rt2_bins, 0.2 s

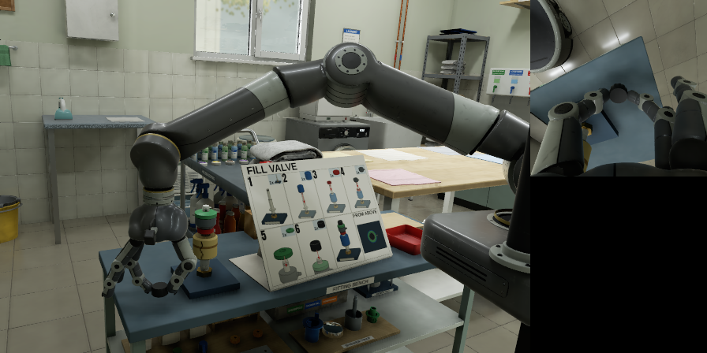R 331 644 832, 0 -1 -100, 29 96 0, 28, tips 0 -27 176, 30 95 177, 0 24 178, -30 95 176. Camera -482 702 1259, 92 -31 -23, -31 -95 5

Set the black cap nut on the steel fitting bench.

0 128 129 114 128 128 127 233 128 128 128 128 128 128 128 128 128 128 128 128
